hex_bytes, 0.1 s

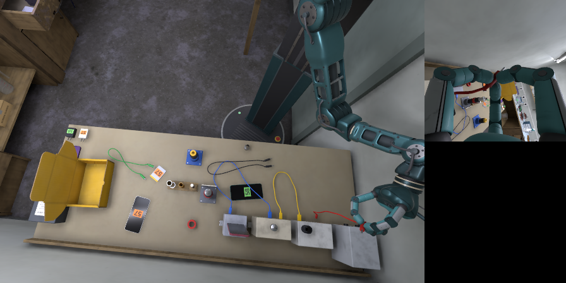R 400 586 -52, -78 16 -60, -58 -54 61, 8, tips 0 -12 136, 10 6 136, -12 7 136. Base. Camera 1072, 1 95 30, 100 -1 0

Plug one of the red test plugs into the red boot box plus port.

80782A8767CC7DF80BFFF800800800800800800800800800800800800
